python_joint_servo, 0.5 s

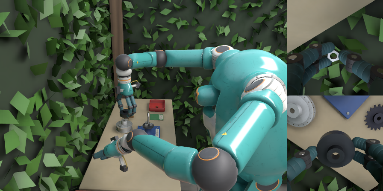R joints 88 40 -59 88 -96 99 111, 501 -80 162, 0 1 -100, -69 72 1, 49, tips 0 -34 145, 12 32 146, -12 32 146. L joints 63 69 -67 111 -142 31 121, 569 164 93, 66 -44 -61, 67 71 22, 6, tips 0 13 145, 12 -9 147, -12 -12 146. Torso joints 469. Base. Camera 355 895 652, 6 -92 -39, -100 -6 -1
right.servo_j([1.540, 0.706, -1.038, 1.542, -1.671, 1.728, 1.935])
right.gripper.move(0.049)
right.move_thumb(0.000, -0.034, 0.145)
right.move_index(0.012, 0.032, 0.146)
right.move_middle(-0.012, 0.032, 0.146)
left.servo_j([1.102, 1.202, -1.170, 1.933, -2.476, 0.544, 2.120])
left.gripper.move(0.006)
left.move_thumb(0.000, 0.013, 0.145)
left.move_index(0.012, -0.009, 0.147)
left.move_middle(-0.012, -0.012, 0.146)
torso.move(0.469)
base.move(0.000, 0.000, 0.000)

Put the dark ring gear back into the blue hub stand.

right.servo_j([1.528, 0.797, -1.043, 1.700, -1.625, 1.724, 0.956])
right.gripper.move(0.034)
right.move_thumb(0.000, -0.017, 0.141)
right.move_index(0.012, 0.020, 0.143)
right.move_middle(-0.012, 0.019, 0.143)
left.servo_j([1.103, 1.202, -1.170, 1.934, -2.476, 0.546, 2.120])
left.gripper.move(0.000)
left.move_thumb(0.000, 0.005, 0.142)
left.move_index(0.012, -0.003, 0.144)
left.move_middle(-0.012, -0.006, 0.143)
